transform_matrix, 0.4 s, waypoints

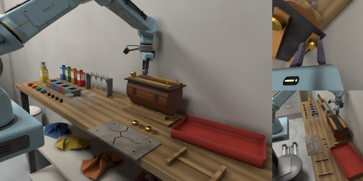R 685 -73 187, 0 1 -100, 61 79 1, 34. Base. Camera -26 -654 350, 72 63 -28, 67 -74 5
matrix: -0.794 0.607 0.001 0.685 0.607 0.794 0.011 -0.073 0.005 0.009 -1.000 0.187; gripper: 0.034
base: 0.000 0.000 0.000

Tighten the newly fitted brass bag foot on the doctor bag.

matrix: -0.955 -0.296 -0.003 0.672 -0.296 0.955 0.007 -0.070 0.001 0.007 -1.000 0.187
